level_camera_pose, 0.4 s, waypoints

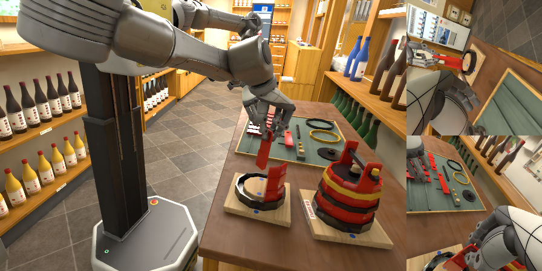R 190 270 589, -2 100 -2, 90 3 43, 5, tips 17 40 134, 25 61 136, 8 60 136, -11 46 60. L 238 344 891, 53 84 -14, 28 -2 96, 35, tips 15 -26 134, 26 -77 135, 6 -78 135, -11 -43 71. Base. Camera 1267, 2 43 90, 100 -4 0
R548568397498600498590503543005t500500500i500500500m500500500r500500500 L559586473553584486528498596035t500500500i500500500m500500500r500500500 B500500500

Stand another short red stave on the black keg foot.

R536574381498600498575503566000t502517494i499492497m499490496r500499501 L563594493507600498529500596037t500502501m500501500r500500501
